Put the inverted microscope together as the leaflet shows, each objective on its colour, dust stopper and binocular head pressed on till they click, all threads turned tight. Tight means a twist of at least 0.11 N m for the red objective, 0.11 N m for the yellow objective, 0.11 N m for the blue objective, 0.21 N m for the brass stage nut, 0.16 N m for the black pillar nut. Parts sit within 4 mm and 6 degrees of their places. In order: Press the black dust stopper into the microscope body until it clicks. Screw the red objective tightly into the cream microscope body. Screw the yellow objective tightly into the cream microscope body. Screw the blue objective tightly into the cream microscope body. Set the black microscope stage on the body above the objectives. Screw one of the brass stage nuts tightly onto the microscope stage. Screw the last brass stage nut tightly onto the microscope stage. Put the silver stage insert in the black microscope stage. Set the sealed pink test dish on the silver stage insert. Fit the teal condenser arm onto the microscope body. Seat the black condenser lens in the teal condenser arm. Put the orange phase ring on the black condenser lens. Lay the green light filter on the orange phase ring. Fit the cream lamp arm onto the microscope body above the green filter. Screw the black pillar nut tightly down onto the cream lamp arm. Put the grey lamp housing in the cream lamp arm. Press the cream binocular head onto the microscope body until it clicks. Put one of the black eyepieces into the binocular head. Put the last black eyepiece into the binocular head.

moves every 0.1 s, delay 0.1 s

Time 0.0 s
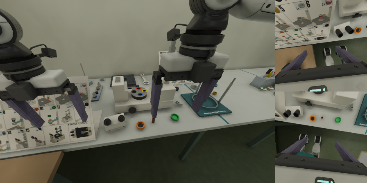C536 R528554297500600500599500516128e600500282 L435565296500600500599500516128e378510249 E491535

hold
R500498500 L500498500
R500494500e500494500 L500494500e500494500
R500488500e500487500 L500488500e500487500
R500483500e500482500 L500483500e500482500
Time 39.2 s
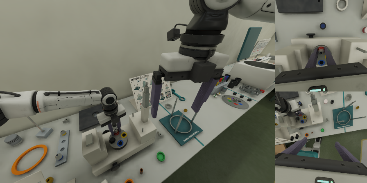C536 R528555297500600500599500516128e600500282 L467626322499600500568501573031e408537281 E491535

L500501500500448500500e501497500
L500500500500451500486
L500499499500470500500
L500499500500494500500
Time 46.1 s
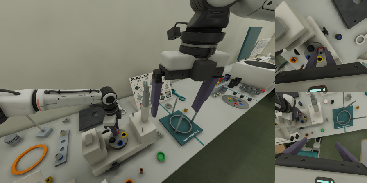C536 R528554297500600500599500516128e600500282 L467624322499600499498501600031e408536281 E491535

hold
L500500500
hold
hold
hold
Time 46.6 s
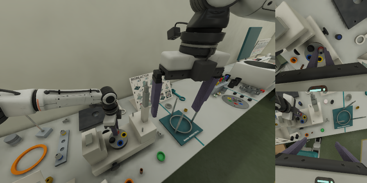C536 R528554297500600500599500516128e600500282 L467624322499600499498501600024e408536281 E491535

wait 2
L500500500500523500504e500498500
L500500500500545500500
L500500500500551500500
L500500500500552500500e500500500
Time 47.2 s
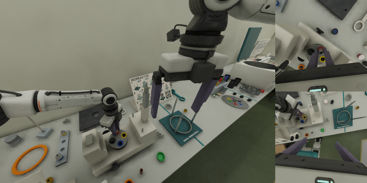C536 R528555297500600500599500516128e600500282 L467626322499600500540501591024e408537282 E491535

L500500500500553500500
L500500500500552500500
L500500500500552500500e500500500
L500500500500552500500
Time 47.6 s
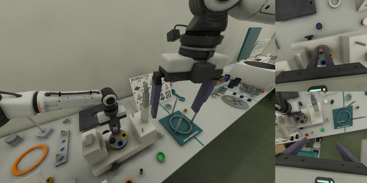C536 R528555297500600500599500516128e600500282 L467626322499600500594501534024e408537281 E491535

L499500499500552500500
L499500499500553500500e498500499
L499500499500553500500
L499500500500552500500
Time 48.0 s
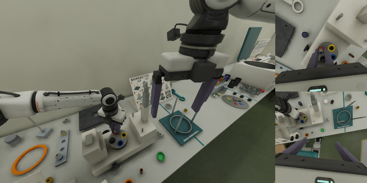C536 R528554297500600500599500516128e600500282 L467625322500600501590501456024e407537281 E491535

L499500500500552500500e498500499
L499500500500552500500
L499500500500552500500
L499500500500552500500e500500500
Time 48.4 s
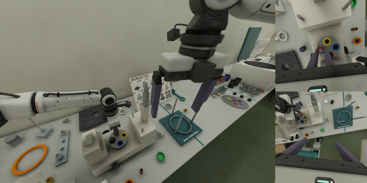C536 R528554297500600500599500516128e600500282 L467625322501600501530501405024e407538281 E491535

L499500500500552500500
L499500500500552500500
L499500500500553501500
L499500500500551500500e501500501
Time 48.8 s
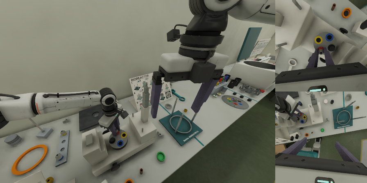C536 R528555297500600500599500516128e600500282 L467626322501600500453501412024e406539281 E491535

L499500500500538500500
L501500499501481500500
hold
hold
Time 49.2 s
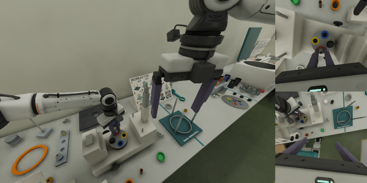C536 R528555297500600500599500516128e600500282 L467626322500600501441501419024e406539281 E491535

hold
hold
L501500499500499500511
hold
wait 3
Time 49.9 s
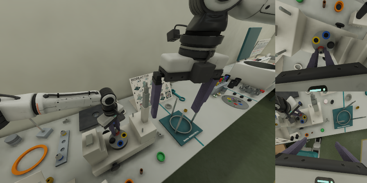C536 R528555297500600500599500516128e600500282 L467626322500600500442501418034e407539281 E491535

hold
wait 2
L501495500
L500489500
L500484500
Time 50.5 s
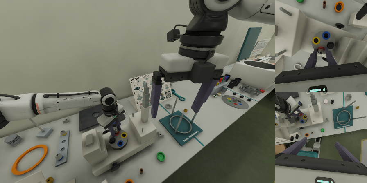C536 R528555297500600500599500516128e600500282 L467625322500600500443501418035e407539281 E491535

L499482500
L495486503499497500500
L489492508499492500507
L477497517500484500500
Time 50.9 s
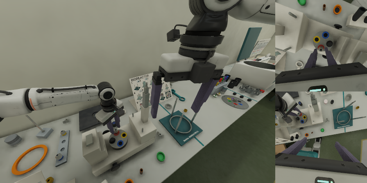C536 R528555297500600500599500516128e600500282 L466618323500600500444500417035e405536280 E491535

L467502525500477500514
L461505529500473500500
L459505530500472500519e495501497
L457505529500471500500
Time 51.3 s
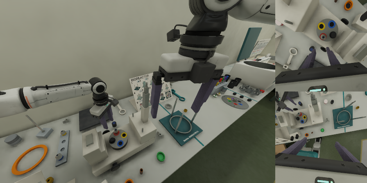C536 R528555297500600500599500516128e600500282 L450619334501600500479500402055e402537278 E491535

L456504528501470500505
L454505523501469500500
L452505518500468501504
L450506510500467501500
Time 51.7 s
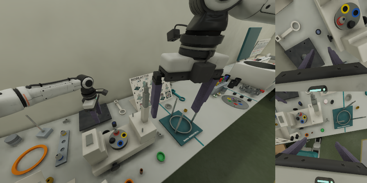C536 R528555297500600500599500516128e600500282 L433620345501600500520500402060e401539278 E491535

L449506503501467500500e485501492
L448505497501468500500
L449504490500469501500
L451505484500470501500
